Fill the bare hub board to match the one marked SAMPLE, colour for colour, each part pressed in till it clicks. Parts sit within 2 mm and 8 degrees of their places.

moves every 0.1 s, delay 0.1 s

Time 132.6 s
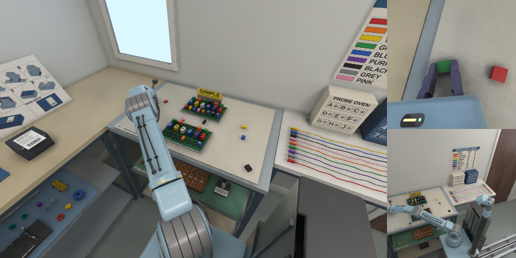C543 R439654487507562578600500491026e454591374 E437543

hold
hold
hold
R500488500
R501477499
R506477492500503500500
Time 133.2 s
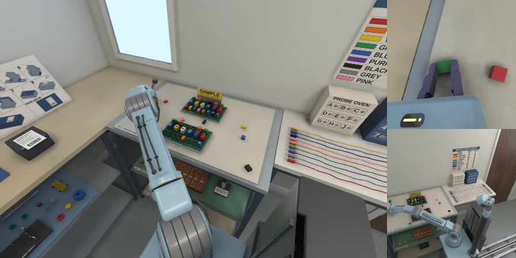C543 R439652487507562578600500491025e454590374 E437543

R514487483499506500500
R523494471499509500500
R534497462499512499500
R539500455500515499500
R544503450500517500500
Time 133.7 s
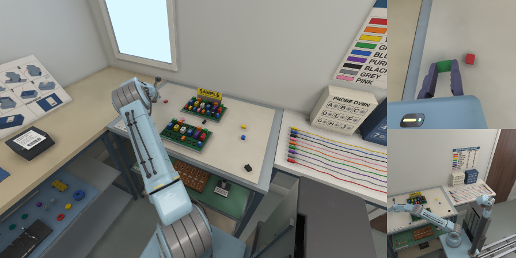C543 R449645476516562577598500479025e449576365 E437543

R538505456500515500500
R528509470500511499500
R514513484500506499500
R505517494
R502516499
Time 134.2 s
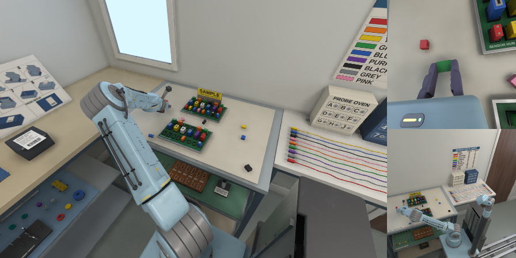C543 R466648456533562572591500458025e435572353 E437543

R500512500
R500506500
R500502500
hold
hold
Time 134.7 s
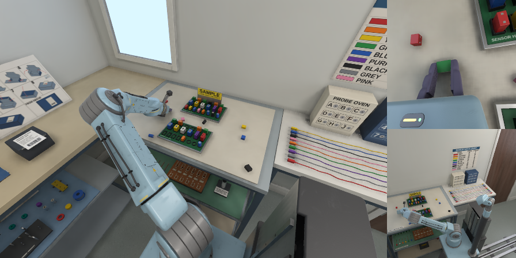C543 R466653456533562572591500458025e433576354 E437543

R500501500500500500510
R500501500500500500508
hold
hold
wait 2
R500488500
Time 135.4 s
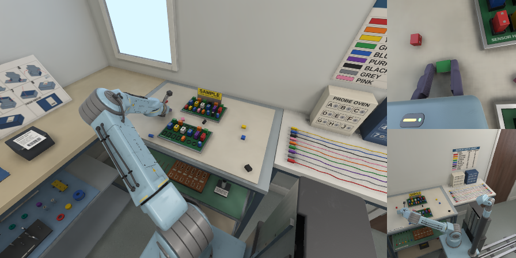C543 R466653456533561572591500458034e432577354 E437543

R500477500500500501493
R500478500500502507500
R499488499500505515500
R499493499499510527500e542471507
R498494498498514537500e559467511
